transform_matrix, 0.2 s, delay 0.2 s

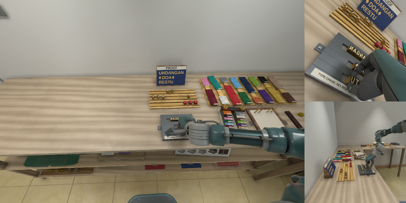R 417 -167 35, -1 0 -100, 100 -2 -1, 6, tips 15 31 124, 16 60 125, 7 45 63, -10 43 56, -22 42 51. Base. Camera 128 -8 651, 62 -3 -78, -5 -100 0
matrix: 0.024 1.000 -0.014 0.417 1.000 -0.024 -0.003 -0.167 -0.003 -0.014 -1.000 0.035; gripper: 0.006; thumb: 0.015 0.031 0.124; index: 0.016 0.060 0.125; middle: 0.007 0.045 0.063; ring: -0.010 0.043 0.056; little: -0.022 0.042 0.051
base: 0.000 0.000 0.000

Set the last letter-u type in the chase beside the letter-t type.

matrix: 0.024 1.000 -0.013 0.417 1.000 -0.024 -0.003 -0.168 -0.003 -0.013 -1.000 0.034; gripper: 0.008; thumb: 0.015 0.030 0.124; index: 0.016 0.061 0.126; middle: 0.006 0.044 0.063; little: -0.021 0.041 0.052
